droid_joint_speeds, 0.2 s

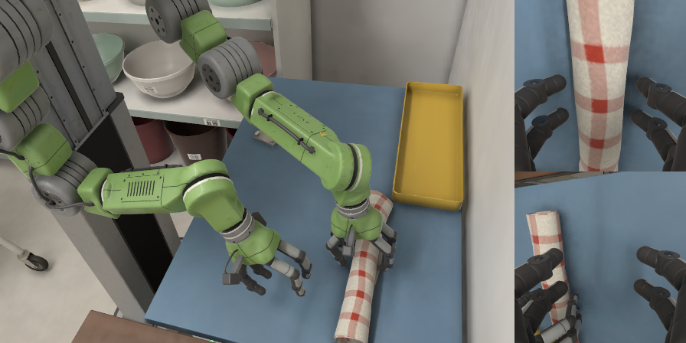R joints -1 -27 28 108 31 -101 -148, 449 -196 89, 42 0 -91, -91 0 -42, 69, tips 18 -42 147, 18 42 147, -18 43 147, -18 -42 147. L joints -30 22 32 30 21 -89 58, 580 -65 34, 19 0 -98, -98 -1 -19, 65, tips 18 41 147, 18 -40 147, -18 -40 146, -18 40 147. Torso joints 786. Base. Camera 625 -586 818, -31 63 -71, 94 33 -11

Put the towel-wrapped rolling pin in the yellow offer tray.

[0.00, 0.00, 0.00, 0.00, 0.00, 0.00, 0.00, 0.45, 0.000, 0.000, 0.000, 0.000, 0.000, 0.000, 0.000, 0.000, 0.000, 0.000, 0.000, 0.000, 0.01, 0.19, -0.26, -0.13, -0.10, 0.25, -0.08, 0.56, 0.000, -0.005, 0.000, 0.000, 0.000, 0.000, 0.000, 0.000, 0.000, 0.000, 0.005, 0.000, 0.000, 0.000, 0.000, 0.00]
